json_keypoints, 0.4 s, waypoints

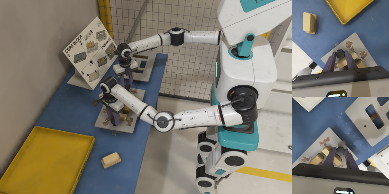R 609 -106 906, 0 0 -100, -79 -62 0, 37. L 613 154 905, 0 0 -100, 86 -51 0, 37. Base. Camera 300 920 1942, 13 -67 -73, -98 -19 0
{"right": {"points": [609.0, -105.9, 1026.1, 631.7, -88.6, 906.1, 586.6, -124.0, 906.2]}, "left": {"points": [613.4, 154.6, 1025.4, 638.1, 139.8, 905.4, 588.7, 169.1, 905.4]}, "base": [0.0, 0.0, 0.000]}

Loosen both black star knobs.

{"right": {"points": [609.4, -104.8, 1026.2, 609.9, -94.2, 906.2, 607.8, -115.5, 906.2]}, "left": {"points": [612.8, 153.8, 1025.5, 622.7, 156.7, 905.5, 603.2, 150.6, 905.5]}}
